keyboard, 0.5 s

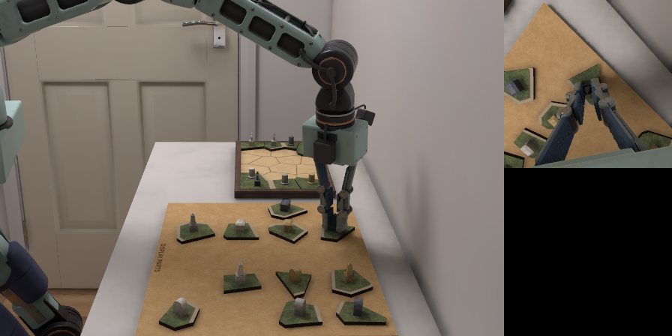R 148 511 1091, 6 99 9, 86 0 -51, 13. Base. Camera 553, 0 36 93, 100 -1 0

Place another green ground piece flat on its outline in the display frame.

> a3 r50 w56 e15 x4
